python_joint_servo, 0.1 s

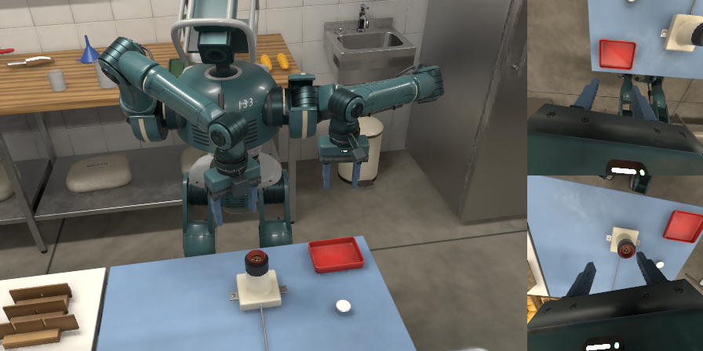R joints 139 -5 -129 80 -30 72 25, 432 46 250, -1 0 -100, -51 86 0, 73. L joints 146 71 -123 128 -64 97 -127, 315 291 240, -1 0 -100, 0 -100 0, 55. Torso joints 387. Base. Camera 1238 136 919, -82 -3 -58, -1 100 -3
right.servo_j([2.427, -0.084, -2.243, 1.390, -0.517, 1.254, 0.435])
right.gripper.move(0.073)
left.servo_j([2.551, 1.240, -2.141, 2.228, -1.116, 1.699, -2.212])
left.gripper.move(0.055)
torso.move(0.387)
base.move(0.000, 0.000, 0.000)

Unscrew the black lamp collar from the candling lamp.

right.servo_j([2.291, -0.142, -2.217, 1.313, -0.620, 1.223, 0.976])
left.servo_j([2.551, 1.239, -2.140, 2.228, -1.115, 1.699, -2.211])
